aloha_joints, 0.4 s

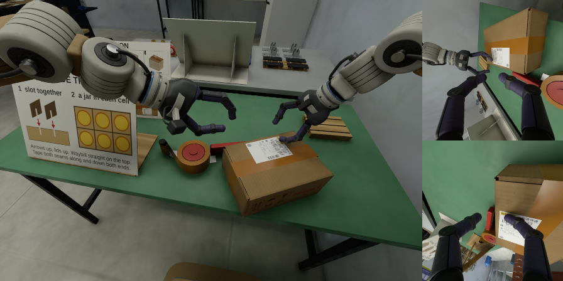R joints 108 26 -100 75 -61 21 -58, 532 -134 132, 18 44 -88, -88 -34 -34, 42, tips 0 -29 146, 0 30 147. L joints 106 42 -85 122 -43 0 108, 414 29 239, 29 -77 -57, -21 53 -82, 21, tips 0 19 146, 0 -19 146. Torso joints 382. Base. Camera 114 12 491, 68 11 -72, 16 -99 0
[1.850, 0.728, -1.482, 2.130, -0.747, -0.006, 1.889, 0.17, 0.000, 0.019, 0.146, 0.000, -0.019, 0.146, 1.880, 0.447, -1.745, 1.306, -1.071, 0.364, -1.012, 0.33, 0.000, -0.029, 0.146, 0.000, 0.030, 0.147, 0.382, 0.000, 0.000, 0.000]

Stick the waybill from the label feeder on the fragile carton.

[1.848, 0.726, -1.483, 2.123, -0.746, -0.003, 1.885, 0.17, 0.000, 0.018, 0.145, 0.000, -0.019, 0.146, 1.863, 0.446, -1.750, 1.302, -1.058, 0.353, -1.018, 0.32, 0.000, -0.029, 0.146, 0.000, 0.029, 0.147, 0.381, 0.000, 0.000, 0.000]
